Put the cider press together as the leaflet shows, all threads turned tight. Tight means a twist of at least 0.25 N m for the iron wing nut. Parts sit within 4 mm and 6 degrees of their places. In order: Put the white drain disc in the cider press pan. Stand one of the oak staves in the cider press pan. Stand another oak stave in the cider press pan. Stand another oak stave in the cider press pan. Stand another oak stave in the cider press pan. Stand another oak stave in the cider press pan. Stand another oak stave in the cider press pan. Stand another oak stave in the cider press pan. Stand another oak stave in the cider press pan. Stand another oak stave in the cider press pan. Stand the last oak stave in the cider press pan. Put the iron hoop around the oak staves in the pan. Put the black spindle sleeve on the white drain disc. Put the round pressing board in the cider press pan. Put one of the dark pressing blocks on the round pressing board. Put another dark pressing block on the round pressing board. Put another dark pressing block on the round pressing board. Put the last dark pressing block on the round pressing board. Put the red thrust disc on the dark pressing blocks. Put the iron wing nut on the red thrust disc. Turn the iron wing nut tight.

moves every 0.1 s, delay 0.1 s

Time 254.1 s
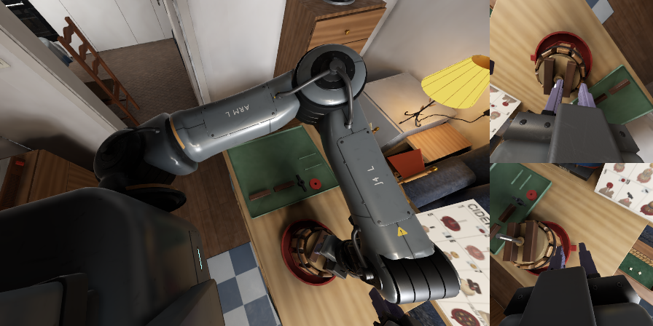C565 R598649219525579556591500459030e558570112 L559641247500600500419501559032e529545309

L489498547500512501500e481488538
L487503554500513500500e477494546
L486507556500514500500
L487514556500514500500
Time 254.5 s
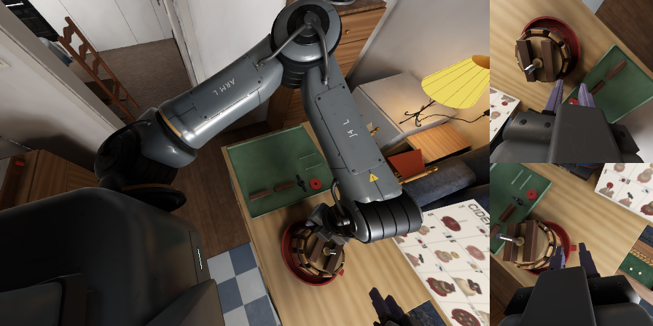C565 R598649219525579556591500459030e558570112 L554642269500600500432500573032e519542327

L487522554501513500508e476515541
L488530550501512500500e479518534
L489535546500511500500
L490539544500511500500
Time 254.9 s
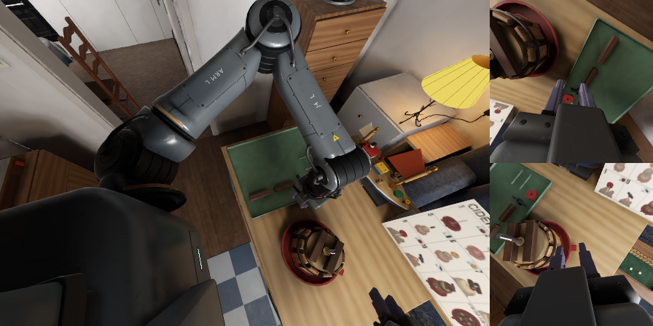C565 R598649219525579556591500459030e558570112 L548654291500600500447500585040e509549342

L490541542501510500500
L491543540501510500500e481536524
L491544537500509500500e479543523
L492548529500507500500e483543517
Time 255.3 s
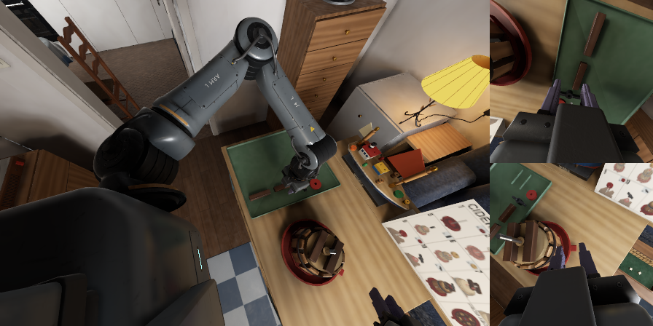C565 R598649219525579556591500459030e558570112 L543673309499600500460500592040e500563352

L496549520500505499500e491539507
L498541510e497530501
L499529503e504518496
L501515500e503509497
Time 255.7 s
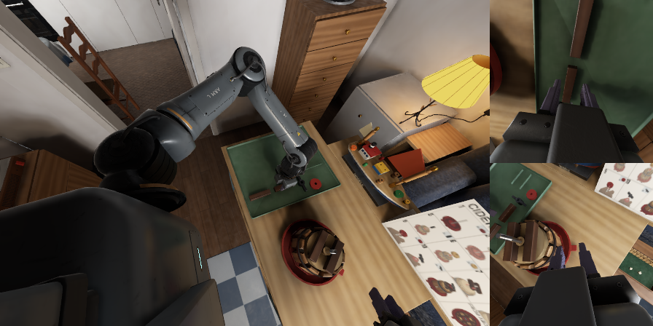C565 R598649219525579556591500459030e558570112 L542691314500600500464500593040e499576354

Le501503499
hold
hold
L500512500500501500500
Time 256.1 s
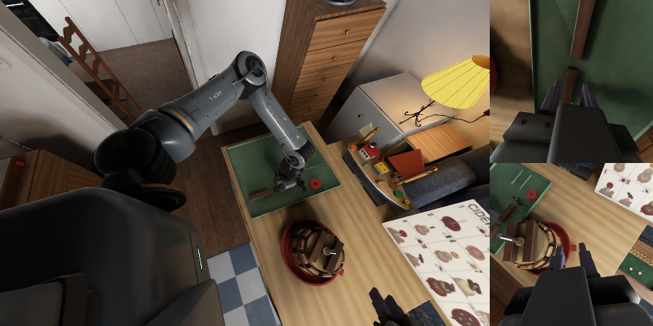C565 R598649219525579556591500459030e558570112 L542692314500600500464500593040e499577353

L501523500
L500527499
L501523500500500500460e502519495
L500514500
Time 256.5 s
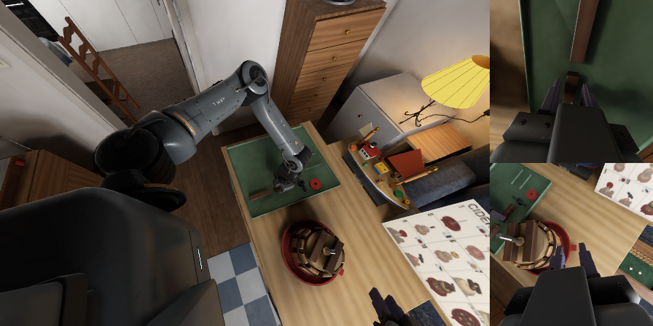C565 R598649219525579556591500459030e558570112 L542703314500600500465500594040e501584351

hold
hold
hold
hold
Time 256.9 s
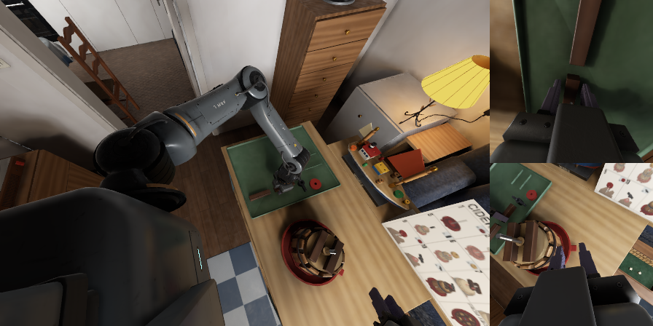C565 R598649219525579556591500459030e558570112 L542704314500600500465500594040e500585351

hold
hold
hold
hold
L500498500
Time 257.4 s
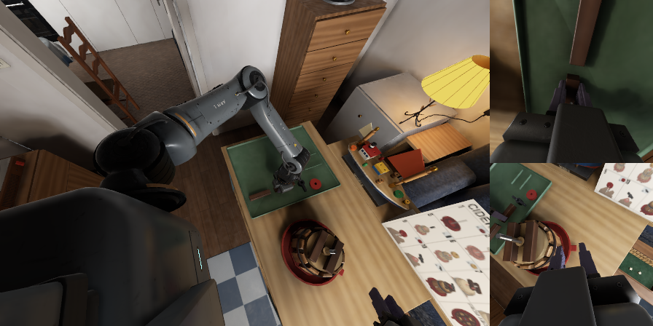C565 R598649219525579556591500459030e558570112 L542704314500600500465500594023e500585351

L500486500
L501471499500501500500
L503455493500506500500
L506446485500512501500
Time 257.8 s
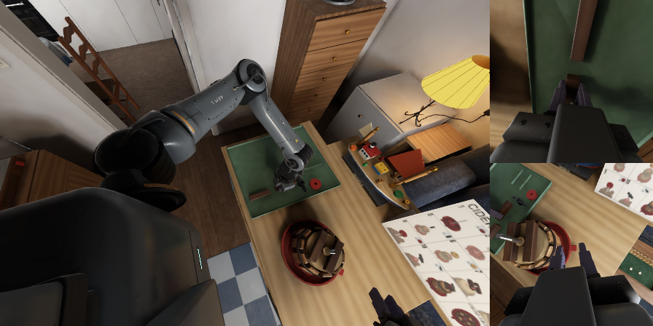C565 R598649219525579556591500459030e558570112 L543692313500600500468500595023e499579353

L510443478500518501500e511466495
L512445472500523500500e515465489
L513446470500525500500
L512446470500525501500
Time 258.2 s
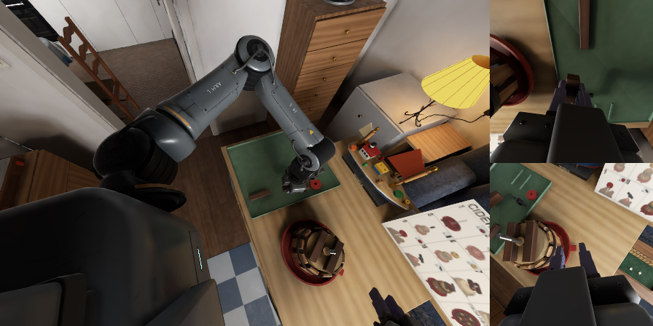C565 R598649219525579556591500459030e558570112 L548667302500600500500500600023e504564350

L513446470500524501500
L513448468500524500500e515464478
L516453463500523500500e518458469
L519460457500521500500e521464463
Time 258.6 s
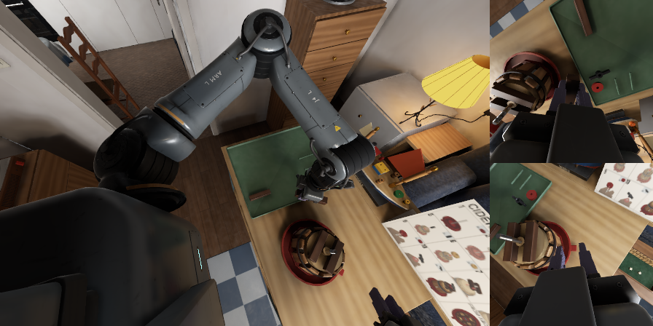C565 R598649219525579556591500459030e558570112 L554645287500600500536500593023e511548340

L521474449500517500500e526479457
L523487445500512500500e529492453
L522498447500508500500e527500454
L519507454500506500500e523506459
